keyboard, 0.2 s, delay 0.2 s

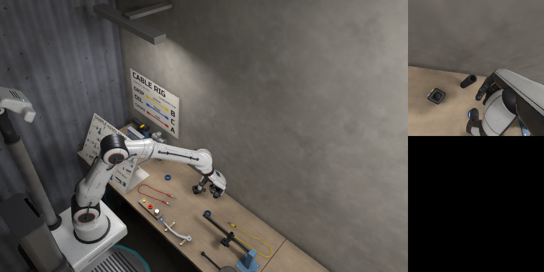R 119 1318 990, -27 96 -11, 92 29 27, 11, tips 24 43 154, 25 90 156, 9 62 105, -14 57 94, -31 56 84. Base. Camera 1439, 5 68 74, 100 -8 0

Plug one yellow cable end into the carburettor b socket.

> d42 f9 s32 i1 q6 l1 x1
